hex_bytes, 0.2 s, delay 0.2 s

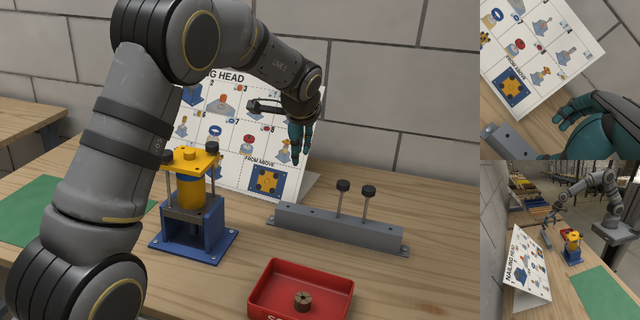R 120 403 782, 0 100 -2, 37 1 93, 41, tips 12 12 104, 20 66 105, 6 66 106. Base. Camera 605, 0 47 88, 100 0 0

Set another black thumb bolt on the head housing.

6C58238917FC7FB6D97E9800800800800800800800800800800800800
